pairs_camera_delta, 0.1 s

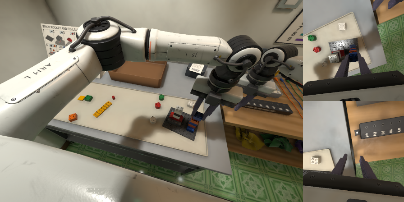R 396 21 537, 0 62 78, 85 41 -32, 48. L 194 56 442, 0 62 78, 89 36 -29, 30. Base. Head 14 52. Camera 501, 0 -62 -78

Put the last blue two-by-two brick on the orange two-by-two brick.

R: position x=+0 y=+0 z=+0 | L: position x=+0 y=+1 z=+2 grip=-30 | base forward=+0 left=+0 turn_left=+0.0
